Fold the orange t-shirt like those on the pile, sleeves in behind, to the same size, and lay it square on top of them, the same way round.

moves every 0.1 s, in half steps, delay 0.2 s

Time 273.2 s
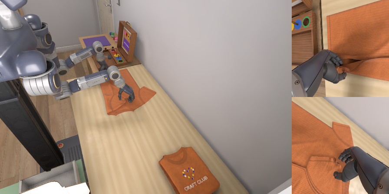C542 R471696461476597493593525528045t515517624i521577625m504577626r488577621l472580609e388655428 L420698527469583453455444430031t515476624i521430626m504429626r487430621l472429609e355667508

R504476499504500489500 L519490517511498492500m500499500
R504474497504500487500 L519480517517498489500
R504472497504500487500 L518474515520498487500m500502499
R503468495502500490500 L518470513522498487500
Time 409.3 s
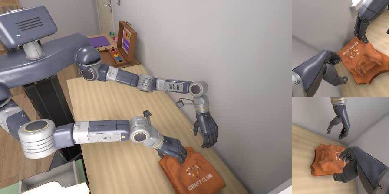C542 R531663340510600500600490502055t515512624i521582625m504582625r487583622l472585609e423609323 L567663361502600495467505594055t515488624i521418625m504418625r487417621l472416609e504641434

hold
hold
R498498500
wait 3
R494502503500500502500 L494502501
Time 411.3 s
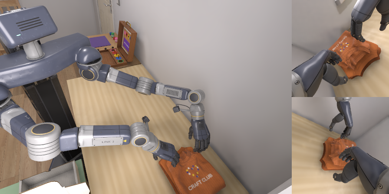C542 R526681345501600500600499502055t515512624i521582625m504582625r487583622l472585609e425616325 L564681365500600500481500598055t515488624i521418625m504418625r487417621l472416609e502650437

R496528501 L498526500
R498522500 L496520499
R498516500 L496514499
R496508501 L496508501
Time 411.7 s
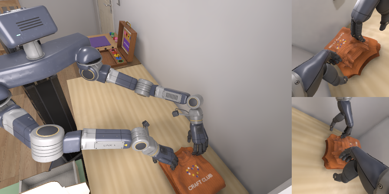C542 R526688345500600500600500502055t515512624i521582625m504582625r487583622l472585609e426619325 L564688365500600500482500598055t515488624i521418625m504418625r487417621l472416609e501652436

R496504499 L496504501
Rm500500501 L498500500
hold
hold
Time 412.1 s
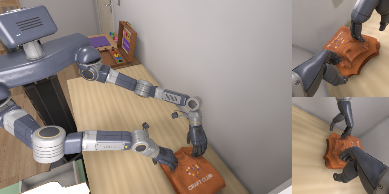C542 R526690345500600500600500502055t515512624i521582625m504582625r487583621l472585609e426620325 L564690365500600499481501598055t515488624i521418625m504418625r487417621l472416609e501653436

R496498501
Rr501500500 Li501500500m499500500
Rm501499500 L496498503
R494500501 L496500503
R492500503 L497502505m500499500
R490500503r499500500 L497500508
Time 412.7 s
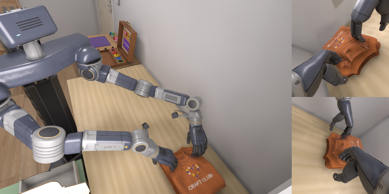C542 R526690345500600500600500502055t515512624i521582625m504582626r488583621l472585609e426620325 L564690365500600499482501598055t515488624i522418625m503418625r487417621l472416609e501653436

R488500504 L496500511
R487498506m499500499 L496500511i499500500
R487498506 L496498513
R487500506 L498498512m500501500
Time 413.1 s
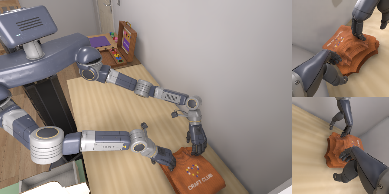C542 R524690346500600500600499502055t515512624i521582625m504581625r487583621l472585609e425619324 L564690367500600500481501598056t515488624i521418625m504417625r487417621l472416609e500654438

R486500504 L498498510
R486498504 L498496510
R486498504m500500501 L498496510
R488498504 L497498508
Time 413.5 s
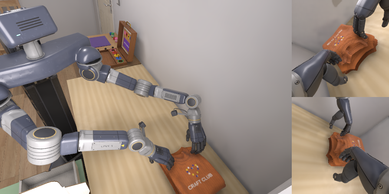C542 R522691347500600500600500502055t515512624i521582625m504582625r487583621l472585609e424617322 L564690370500600500481501598055t515488624i521418625m504418625r487417621l472416609e500655440

R492498503 L497498507
R494498501 L497498505
hold
R496498501
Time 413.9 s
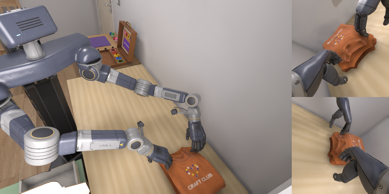C542 R521690348500600500600500502055t515512624i521582625m504582626r487583621l472585609e423616322 L564690371500600500481501598055t515488624i521418625m504418625r487417621l472416609e500655441

Rm501500499
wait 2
R498494500 L496494501
R498488500m499500501 L496488501
R496480501 L498480500
R496474501 L498474500
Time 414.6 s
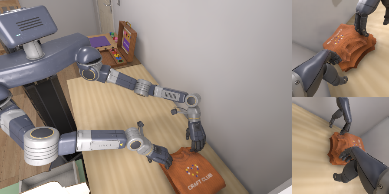C542 R521690348500600500600500502055t515512624i521582625m505582625r487583621l472585609e423616322 L564690371500600500482500598055t515488624i521418625m504418625r487417621l472416609e500655441

R496466499e501482504 L496468501
R496462499 L496464501
R496460501 L496460501
R494458499 L496456499500498500500
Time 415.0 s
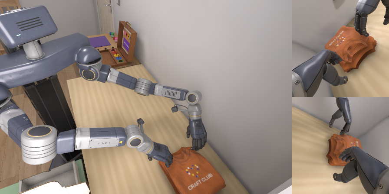C542 R521684348500600500600500502055t515512624i521582625m504582626r487583621l472585609e422611321 L564684371500600500481500598055t515488624i521418625m504418625r487417621l472416609e501652441

R489458496 L496456499500496500500
R485458496 L496456499500496500500e508474501
R483460494 L494460501500496500500
R481464493 L496462501
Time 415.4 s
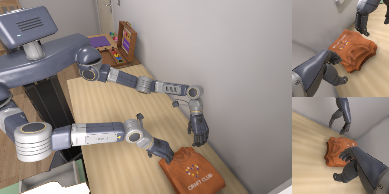C542 R519675347500600500600500502055t515512624i521582625m504582626r487583621l472585609e420607320 L563675371500600499480501598055t515488624i521418625m504418625r487417621l472416609e503648441

R481468493 L496468499500498500500
R485474492e489482496 L496472499
R489482496 L496480499500498500500
R490488498 L496488501
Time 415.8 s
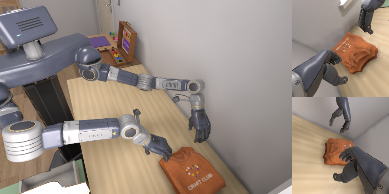C542 R516667346501600500600499502055t515512624i521582625m504582626r487583621l472585609e416602318 L563667371500600500478500597055t515488624i521418625m504418625r487417621l472416609e504644441

L496492501
hold
hold
hold
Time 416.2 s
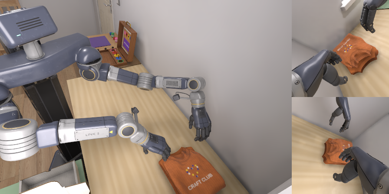C542 R515665345500600500600500502055t515512624i521582625m504582626r487583621l472585609e415601317 L563665371500600500477501597055t515488624i521418625m504418625r487417621l472416609e504644441

R494498503t500492500i500508500m500508500r500508500l500508499 L494496503500498500500t500508500i500492500m500491500r500492500l500492499
R490496503500500498500t500483500i500517500m500517500r500515500l500514496 L491494505t500517500i500483500m500483500r500485500l500485496
R487492506499502496500t500479499i500522499m500522500r500522500l500517493 L484492513498496498500t500522499i500478499m500478500r500478500l500483493
R481492511t500484498l500509496 L478488515495494497500l500490495
R476490514499502496500l500507496 L475484520493492497500l500494497
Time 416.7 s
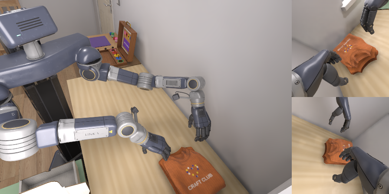C542 R514665346501600500600499502080t515500625i521595626m504595626r487594622l472595607e414599317 L562665372500600499476501597080t515500625i521405626m504406626r487406622l472404607e503645444

R472488514499502494500l499504498 L471480524493492497500m500497500
R468488519499502494500e482492487 L466478527492490497500
R466488519499504496500e483502482 L462478528492490497500
R467486521501504494500e483502482 L462478530492490497500
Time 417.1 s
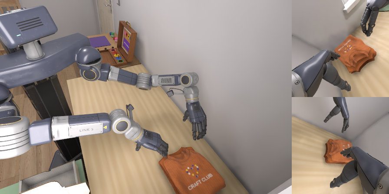C542 R509663349505600500600495501096t515488623i521605625m504606626r487606622l472604602e410595315 L557661377503600494470506595096t515512623i521396625m504394626r487394622l472397603e501652451

R467484521501502494500e481500483 L462476532492488497500
R465484521501502494500e484502484 L460476532492488497500
R463486522499504494500e483506482 L460476532492488497500
R465488521499504494500e487510484 L462476532492490497500
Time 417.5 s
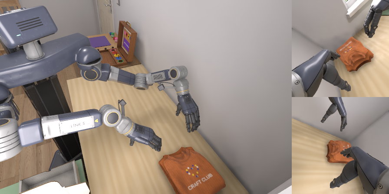C542 R502660353509600500600491498096t515488623i521605625m504606626r487606622l471605602e406595311 L549656383507599488461514591096t515512623i521396625m504393626r487394622l472396602e496658459

R467488521499502494500e490512485 L464478530492490497500
R470488517501502494500e490516485 L468480527493490497500
R472488516501502496500e494520485 L469480525493492497500e485510522
R476490514499502496500e499518490 L473482520494492499500
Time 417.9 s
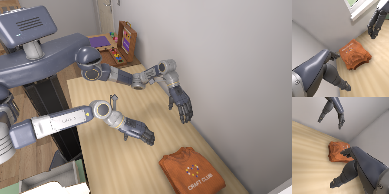C542 R496657358514599499599486496096t515488623i521605625m504606626r487606622l471605602e403597307 L541651390511598482454521586096t515512623i521396625m504393626r487394622l472396602e492663465

R479492511499502496500e499514492 L478486515496494499500
R485494508e499516492 L486492512498496498500
R491496505e503518495 L489494508498498500500
R494500501500500500500
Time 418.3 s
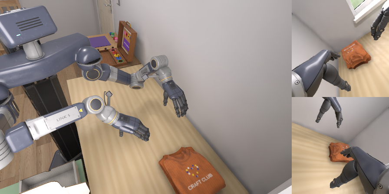C542 R491655361518598499598482494096t515488623i521605625m504606626r487606622l471605602e402600305 L536648394514597478450526583096t515512623i521396625m504393626r487394622l472396602e489664468

hold
hold
hold
hold
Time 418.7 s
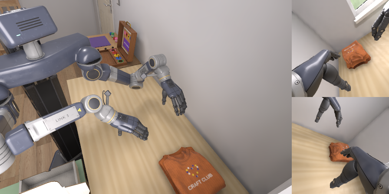C542 R491655361518598499598482494096t515488623i521605625m504606626r487606622l471605602e402601305 L535648395513597478450526582096t515512623i521396625m504393626r487394622l472396602e489664468

hold
hold
hold
hold
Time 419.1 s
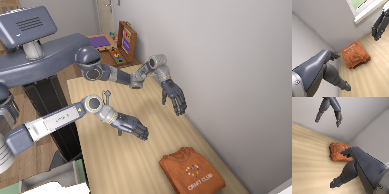C542 R491655361518598499598482494096t515488623i521605625m504606626r487606622l471605602e402601305 L535648395513597478450526582096t515512623i521396625m504393626r487394622l472396602e489664468

hold
hold
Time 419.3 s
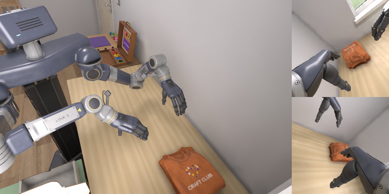C542 R491655361518598499598482494096t515488623i521605625m504606626r487606622l471605602e402601305 L535648395513597478450526582096t515512623i521396625m504393626r487394622l472396602e489664468

hold
hold
hold
hold
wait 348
done
